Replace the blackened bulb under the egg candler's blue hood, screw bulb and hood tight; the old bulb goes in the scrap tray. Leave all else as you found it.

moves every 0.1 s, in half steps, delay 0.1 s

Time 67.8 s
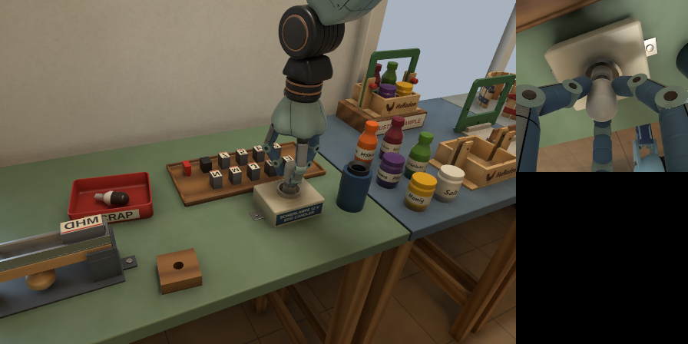C533 R520593390500600500588500453022t500481646i516510646m484510646e561469343

R500500500500510500500t500496500i503502500m497501500
hold
R500500500500500500500t500499500i501501500
R500500500500492500500t500499500i501500500m498501500
R500500500500456500500i501500500
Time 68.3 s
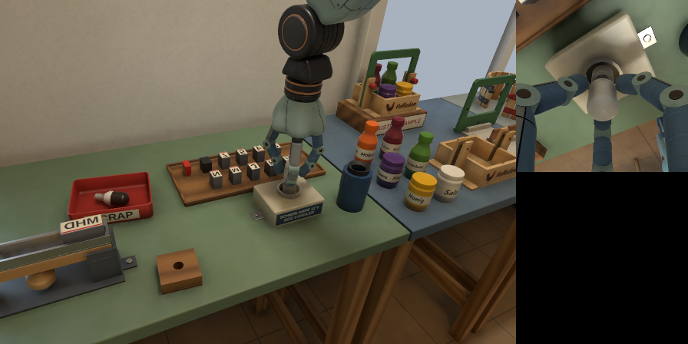C533 R520593390500600500581500441030t500477646i520512647m481512647e561469343

R500500500500418500500t500499500m498500500
R500500500500400500500t500499500i501500500
R500500500501394499500m499500500
R500500500501394499500
R500500500500394500500
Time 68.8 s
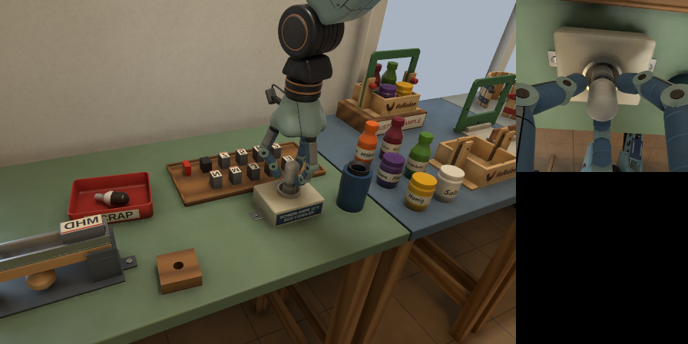C533 R520593390500600500600500508032t500476646i521512647m479512647e561469343

R500500500500394500500
R500500500500396500500
R500500500500396500500
R500500500500394500500
R500500500501396499500
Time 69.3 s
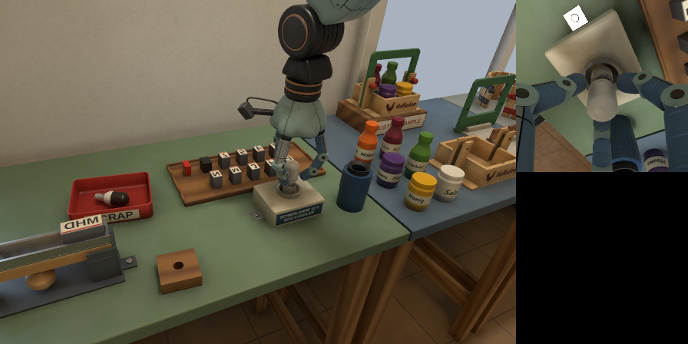C533 R520593390500600500548500588033t500475646i521512647m479512647e561469343

R500500500501394499500
R500500500500394500500
R500500500500394500500
R500500500500394500500
R500500500501394499500
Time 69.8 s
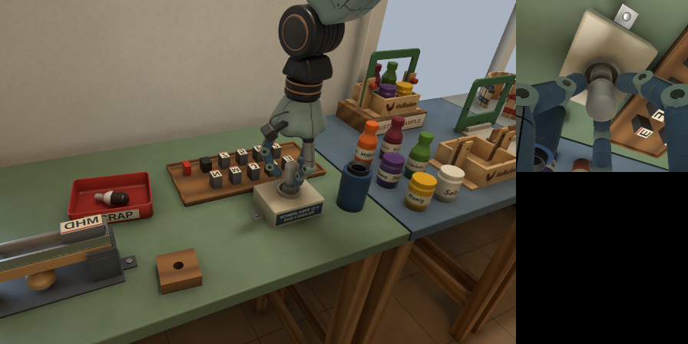C533 R520593390500600500444500583033t500475646i521512647m479512647e561469343

R500500500501396499500
R500500500500396500500
R500500500500394500500
R500500500501392499500
R500500500501396499500
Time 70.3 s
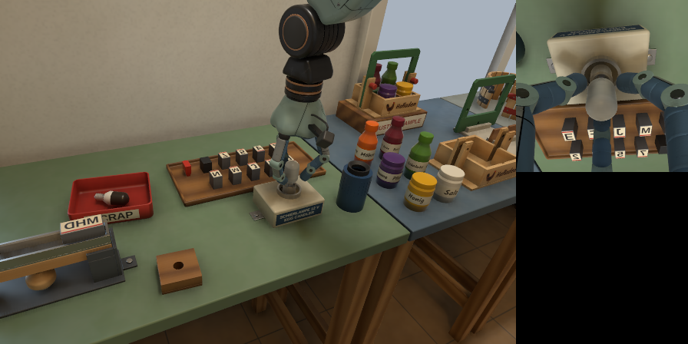C533 R520593390499600500400499498033t500475646i521512647m479512647e561469342

R500500500500400500500t500505500i495498500m505497500
R500500500500418500500
R500500500501440499500t500505500i495497500m505497500
R500500500501470499500i498498500m505497500
R500502500500498500500t500503499i496497498m504498498
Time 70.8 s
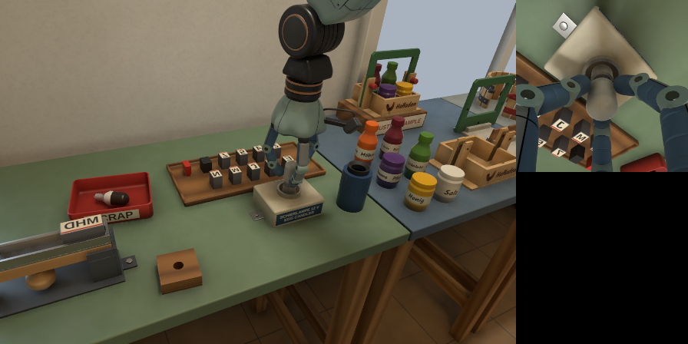C533 R520593390500600500426500433025t500479647i517511647m483510647e561469342

R500502500499542501500t500509496i488492494m512493494
R500502500500582500500t500513494i484490491m516491491
R500500500500600500500t500513494i483490491m516490491
R500500500499604501500t500514493i481490489m517489489
R500500500499604501500t500516492i480489488m519488488
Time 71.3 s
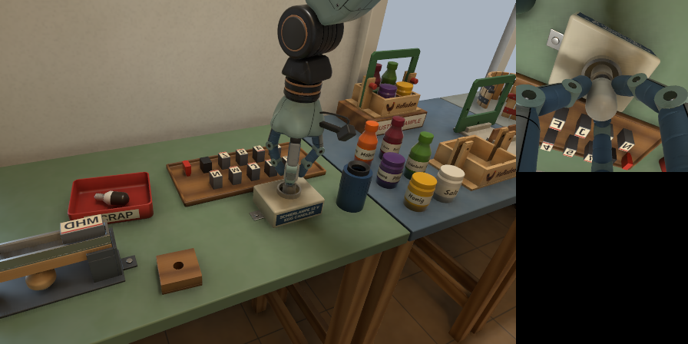C533 R520593390500600500401500484021t500481646i516509646m485509647e561469343

R500500500500604500500t500517492i479488487m520488487
R500500500500604500500
R500500500499604501500
R500500500499608501500
R499500499500606500500
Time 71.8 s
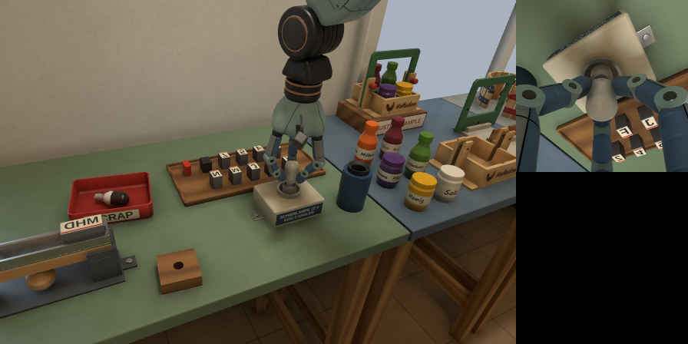C533 R520593390500600500432500574021t500481646i516509646m485509646e561470343

R499500499500604500500
R499500499499606501500
R499500499499606501500
R499500499500606500500
R499500499500606500500
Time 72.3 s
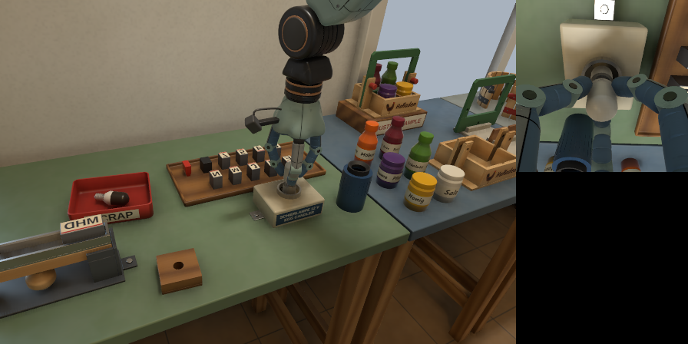C533 R521593390500600500525500597021t500481646i515510646m484509646e561470343

R499500499501604501500
R500500500501604501500
R500500500499606501500
R497500500499606501500
R497500500500606500500
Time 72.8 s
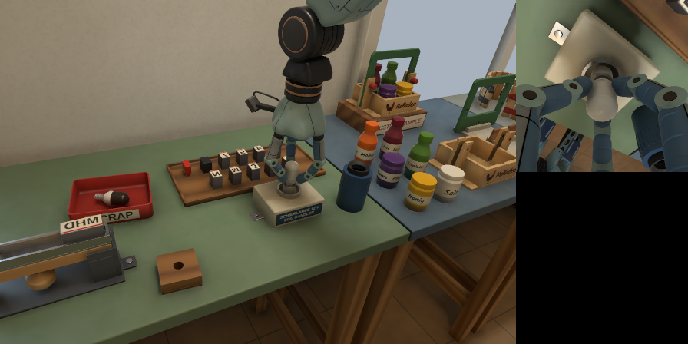C533 R521593390500600500591500542021t500482646i516510646m485509646e561470343

R500500500500604500500
R500500500500602500500t500512494i484490491m515489491
R500500500500584500500t500504498i494497497m505496497
R499500501500560500500t500499500i501501500m499501500
R499500501501532501500t500497500i503502500m498502500
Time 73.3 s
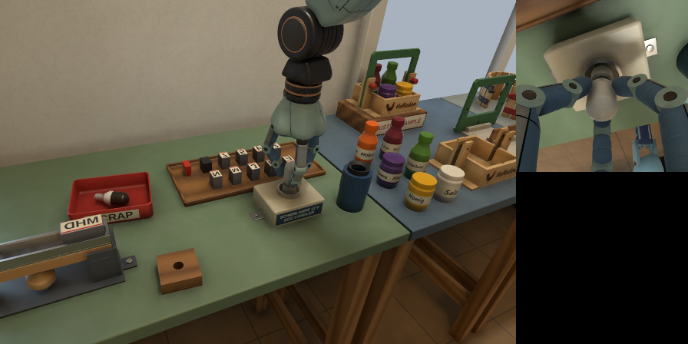C533 R521593390500600500586500448022t500481646i516510647m484510646e561470343

R500500500501500501500t500496500i504502500m497502500
R500500500500454500500
R500500500500412500500t500499500m497501500
R500500500500392500500t500499500
R500500500501392499500i501500500
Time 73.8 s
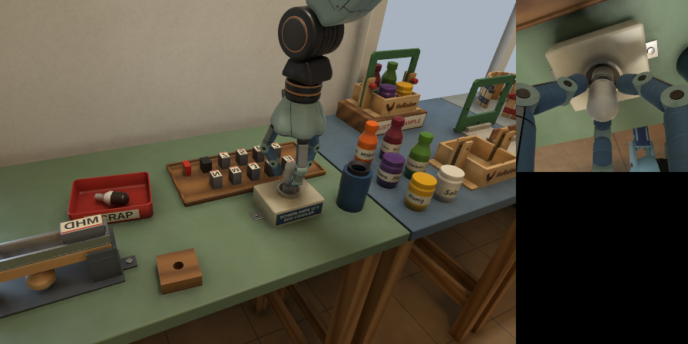C533 R520593390500600500596500472031t500477646i520513647m480512647e561470343

R500500500501390499500
R500500500500390500500
R500500500500390500500t500499500
R500500500501392499500
R500500500501390499500
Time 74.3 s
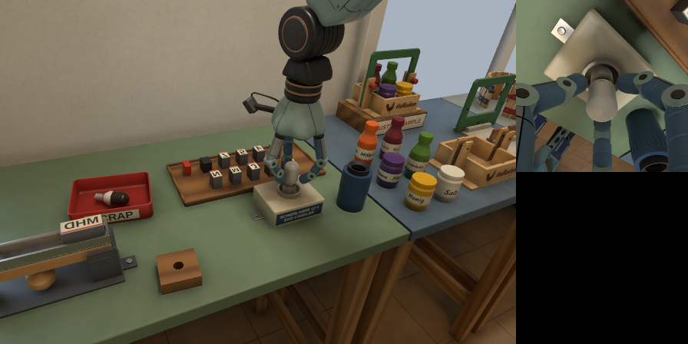C533 R520593390500600500566500575033t500476646i521513647m479512647e561470343

R500500500500390500500
R500500500500390500500
R500500500501388499500
R500500500501388499500
R500500500500392500500
